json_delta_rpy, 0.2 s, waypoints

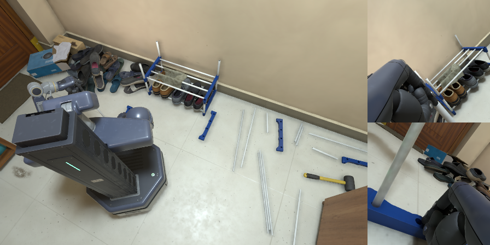R 497 71 30, 25 41 -88, 62 62 47, 0, tips 21 44 81, 17 50 125, 6 44 75, -10 40 67, -22 39 60. L 424 131 580, 13 -44 -89, -42 79 -45, 0, tips 21 -44 80, 18 -42 122, 6 -44 75, -10 -40 67, -22 -38 60. Base. Camera -473 -378 1586, 48 -4 -88, -18 -98 -5

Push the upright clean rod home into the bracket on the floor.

{"right": {"position": {"x": -4.7, "y": -4.2, "z": -15.9}, "rotation": {"roll": -1.5, "pitch": 1.2, "yaw": -0.3}, "thumb": {"thumb_x": 0.0, "thumb_y": 0.1, "thumb_z": 0.1}, "index": {"index_x": -5.0, "index_y": 7.0, "index_z": 1.1}, "middle": {"middle_x": 0.0, "middle_y": -0.3, "middle_z": 0.1}, "ring": {"ring_x": -0.2, "ring_y": 0.2, "ring_z": 0.1}, "little": {"little_x": 0.3, "little_y": -0.2, "little_z": 0.5}}, "left": {"position": {"x": 1.7, "y": -1.0, "z": 13.5}, "rotation": {"roll": 0.3, "pitch": 0.3, "yaw": 0.0}, "thumb": {"thumb_x": 0.1, "thumb_y": -0.2, "thumb_z": -0.5}, "index": {"index_x": 1.0, "index_y": 4.0, "index_z": -2.0}, "middle": {"middle_x": 0.0, "middle_y": 0.0, "middle_z": -0.1}, "ring": {"ring_x": -0.1, "ring_y": 0.5, "ring_z": 0.0}, "little": {"little_x": 0.1, "little_y": 0.0, "little_z": 0.7}}, "base": {"forward": 0.0, "left": 0.1, "turn_left": 0.0}}
